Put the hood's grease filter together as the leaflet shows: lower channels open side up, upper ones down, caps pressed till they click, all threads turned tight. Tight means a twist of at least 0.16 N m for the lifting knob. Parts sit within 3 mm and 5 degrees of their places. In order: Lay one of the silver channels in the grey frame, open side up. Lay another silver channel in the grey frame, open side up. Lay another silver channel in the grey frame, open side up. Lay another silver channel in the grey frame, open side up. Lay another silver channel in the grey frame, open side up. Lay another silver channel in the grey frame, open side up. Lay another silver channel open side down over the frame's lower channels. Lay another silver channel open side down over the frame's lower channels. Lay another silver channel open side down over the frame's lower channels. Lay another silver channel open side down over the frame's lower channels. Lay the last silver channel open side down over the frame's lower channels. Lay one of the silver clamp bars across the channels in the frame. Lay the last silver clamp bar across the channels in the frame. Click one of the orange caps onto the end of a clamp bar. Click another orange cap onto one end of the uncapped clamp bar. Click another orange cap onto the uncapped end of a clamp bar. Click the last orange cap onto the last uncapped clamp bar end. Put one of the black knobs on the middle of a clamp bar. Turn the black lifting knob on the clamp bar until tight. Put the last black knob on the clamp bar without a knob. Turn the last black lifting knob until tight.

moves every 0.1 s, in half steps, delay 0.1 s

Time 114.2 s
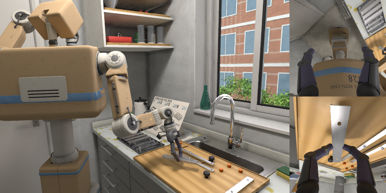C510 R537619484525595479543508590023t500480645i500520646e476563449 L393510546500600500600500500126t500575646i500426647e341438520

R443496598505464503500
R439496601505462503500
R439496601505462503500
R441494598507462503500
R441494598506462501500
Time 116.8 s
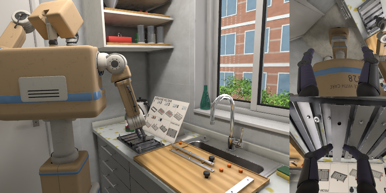C510 R490626565525595517444500583023t500480645i500520646e485568487 L393510546500600500600500500126t500575646i500426647e341438520

R498508499
R500508498
R500506498
R498504499
R498500499
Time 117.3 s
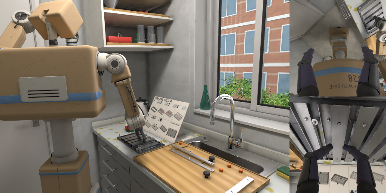C510 R490629564525595517444500583023t500480645i500520646e485568487 L393510546500600500600500500126t500575646i500426647e341438520

hold
hold
Rt500512496i500482494
Rt500499500i500499500
Rt500498500i500502500
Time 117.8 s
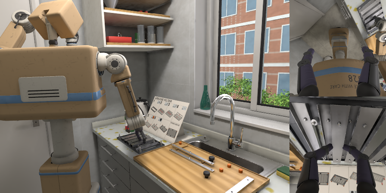C510 R490629564525595517444500583024t500480645i500520646e484568487 L393510546500600500600500500126t500575646i500426647e341438520

R498498499
hold
hold
R500488498
R500470498500498500500
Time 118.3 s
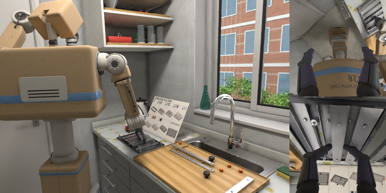C510 R490629564525595517444500583028t500477645i500522646e484568487 L393510546500600500600500500126t500575646i500426647e341438520

R514456490500492500500
R538452479500486500500i500501500
R566460466498478500500t500499501
R586476457498474500500t500498501i500502501
R600488452498470500500
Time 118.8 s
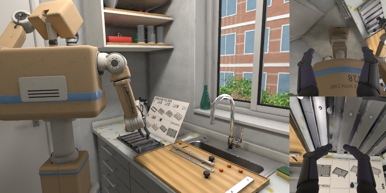C510 R498620561522596519437500577029t500477645i500523646e483569482 L393510546500600500600500500126t500575646i500426647e341438520

R602494451500470498500
R601496449500472498500
R599496450500472498500
R584496456500476498500
R571494461501480498500
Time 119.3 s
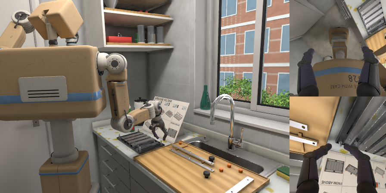C510 R523619549516596523419499558032t500476646i500524647e468571486 L393510546500600500600500500126t500575646i500426647e341438520

R546494471501486498500
R519496485
R503496495500498498500
hold
hold
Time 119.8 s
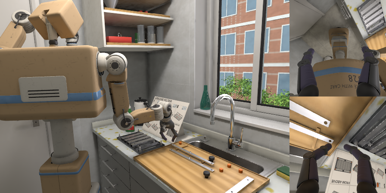C510 R534619543514596526413499549032t500476646i500524647e468569494 L393510546500600500600500500126t500575646i500426647e341438520

B499498498
B496493493
B491486485
B485479476
R503498495 B480473468
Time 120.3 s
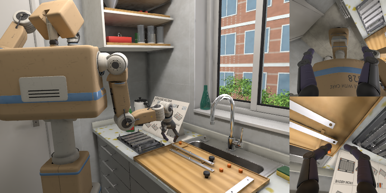C510 R538619539515596525414500551032t500476646i500524647e472570490 L396510544500600500600500498126t500575646i500426647e345438519

B476467461
B473463457
B470459453
B468456449
B468456449
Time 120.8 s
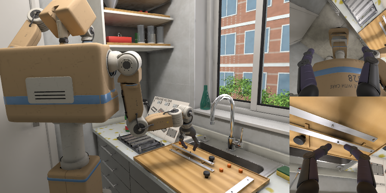C510 R562619505518596523422500563032t500476646i500524647e490570466 L423510530500600500599500484126t500575646i500426647e368438512

B468456450
B469458452
B472461455
B475465460
R498496500 B480472467
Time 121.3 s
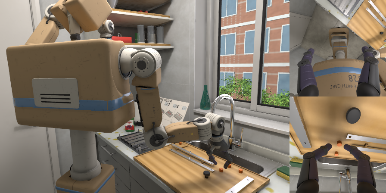C510 R586619458522596520434499575032t500476646i500524647e508570433 L454510507500600500594500467126t500575646i500426647e396438500

B484478474
B489485483
B495492492
hold
hold
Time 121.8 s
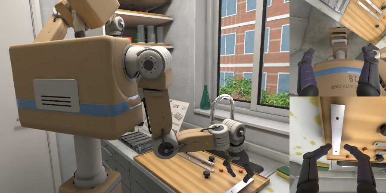C510 R594619436523596518440499580032t500476646i500524647e514570417 L466510495500600500591500459126t500575646i500426647e408438493

hold
hold
R501506494
R501514496 L497498497
R501520496
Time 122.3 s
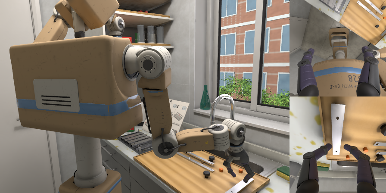C510 R595620436523596518440499580032t500476646i500524647e515570417 L466510495500600500591500459126t500575646i500426647e409438493

R501520496500502498500
R499518496
R498514499
R498514500
R498516499
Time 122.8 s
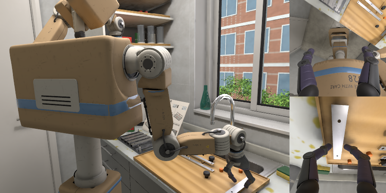C510 R595625436524596517441500581032t500476646i500524647e515570414 L466510496500600500591500459126t500575646i500426647e408438493

R497512497
R498504499 L496498499
R498500500
hold
hold
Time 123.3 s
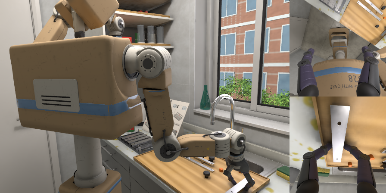C510 R595628436524595517441500581032t500476646i500524647e515570412 L466510496500600500591500459126t500575646i500426647e408438493

Rt500505500i500495500
hold
Rt500505500
Rt500505498i500493498
Rt500514495i500480492
Rt500522490i500468484
R498494499t500520491i500470486
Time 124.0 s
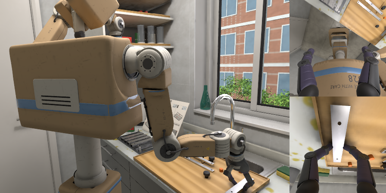C510 R595628436524595518441500581025t500480646i500521646e515570412 L466510496500600500591500459126t500575646i500426647e408438493

R496480499t500513495i500480492
R492462502500506500500t500510497i500484495
R474452512498518500500
R452454524496530499500t500511496i500482494
R432466533498536499500t500514495i500479492
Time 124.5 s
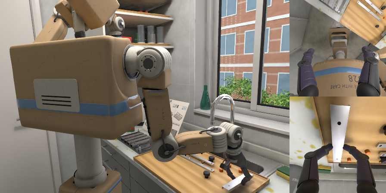C510 R592622437525596515448501585025t500479646i500521646e513570413 L466510496500600500591500459126t500575646i500426647e408438493

R420482535500538500500t500517493i500476490
R416492534502538500500t500519492i500472488
R413496533502540500500t500522490i500469485
R413498531502540501500t500523489i500466483
R413498531504538501500
